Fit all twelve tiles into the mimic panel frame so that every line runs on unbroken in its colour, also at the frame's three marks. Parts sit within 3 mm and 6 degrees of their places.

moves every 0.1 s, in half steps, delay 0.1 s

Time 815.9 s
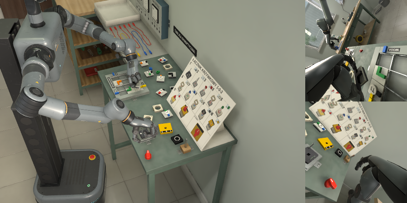C542 R489781507517594470596490525039t517508616i527584617m506544575r487540567e387697477 L473797627538592492505507600025t517482608i527425608m506455564r486458556e391753711

L487502558500466500500
L487504556500466500500
L486508555500466500500
L487510558501464498500
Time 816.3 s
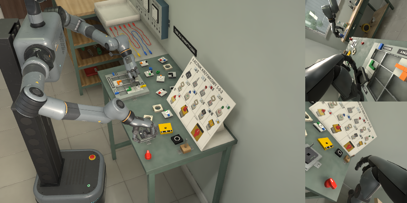C542 R489781507517594470596490525039t517508616i527584617m506544575r487540567e387697477 L470797639539592502479507598025t517482608i527425608m506455564r486458556e378753715

L487514556501466498500
L489516548500470500500
L491520538502476501500
L495520524502484501500
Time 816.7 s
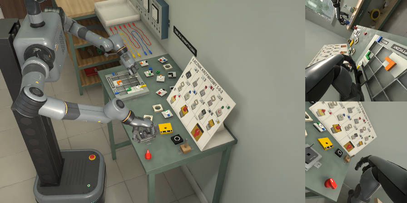C542 R489781507517594470596490525039t517508616i527584617m506544575r487540567e387697477 L467800652538592512455507589025t517482608i527425608m506455564r486458556e365755715

L497518512500492500500
L498512504
L499504502
hold
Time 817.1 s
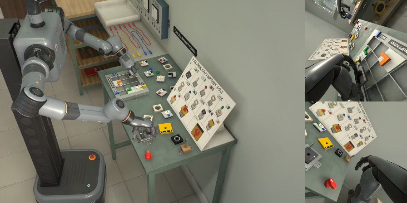C542 R489781507517594470596490525039t517508616i527584617m506544575r487540567e387697477 L466803655536592515449507586025t517482608i527425608m506455564r486458556e361756713

hold
L500506500503502499500
L502512501503504499500
L502516501
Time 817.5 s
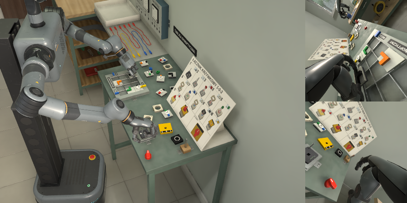C542 R489781507517594470596490525039t517508616i527584617m506544575r487540567e387697477 L466804656537592515449506586025t517482608i527425608m506455564r486458556e361756713

L500516500
L500516500
L500516500
L500514500
